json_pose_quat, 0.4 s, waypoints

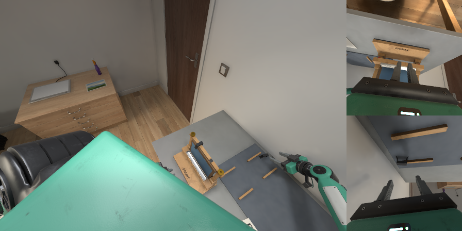R 701 -332 125, 49 52 -70, -81 56 -16, 64. L 279 154 145, 57 -33 -76, 50 87 -1, 18. Base. Head 32 50. Camera 118 40 865, 54 34 -77, 53 -85 0
{"right": {"position": [0.701, -0.332, 0.125], "rotation": [0.371, -0.457, 0.801, 0.112], "gripper": 0.064}, "left": {"position": [0.279, 0.154, 0.145], "rotation": [0.337, 0.240, 0.905, -0.093], "gripper": 0.018}, "base": [0.000, 0.000, 0.000], "head": [0.562, 0.872]}

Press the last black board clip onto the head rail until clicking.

{"right": {"position": [0.708, -0.333, 0.084], "rotation": [0.356, -0.355, 0.852, 0.147]}}
